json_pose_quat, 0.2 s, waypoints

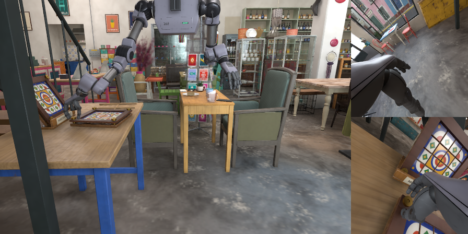R 504 -518 833, 0 0 -100, -3 -100 0, 40, tips 15 20 124, 23 75 125, 5 74 125, -11 40 65, -27 38 57. L 280 320 983, 0 0 -100, -86 -50 0, 96, tips 15 12 123, 26 -105 124, 5 -106 125, -16 -106 122, -40 -102 103. Base. Camera 1601 232 1162, -95 -15 -27, -16 99 -1
{"right": {"position": [0.504, -0.518, 0.833], "rotation": [0.001, 1.000, -0.016, -0.002], "gripper": 0.040, "thumb": [0.015, 0.020, 0.124], "index": [0.023, 0.075, 0.125], "middle": [0.005, 0.074, 0.125], "ring": [-0.011, 0.040, 0.065], "little": [-0.027, 0.038, 0.057]}, "left": {"position": [0.280, 0.320, 0.983], "rotation": [0.001, 0.867, -0.498, 0.001], "gripper": 0.096, "thumb": [0.015, 0.012, 0.123], "index": [0.026, -0.105, 0.124], "middle": [0.005, -0.106, 0.125], "ring": [-0.016, -0.106, 0.122], "little": [-0.040, -0.102, 0.103]}, "base": [0.000, 0.000, 0.000]}

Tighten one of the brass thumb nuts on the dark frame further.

{"right": {"position": [0.504, -0.518, 0.834], "index": [0.023, 0.074, 0.125], "middle": [0.005, 0.075, 0.125], "ring": [-0.011, 0.040, 0.066], "little": [-0.027, 0.038, 0.059]}}
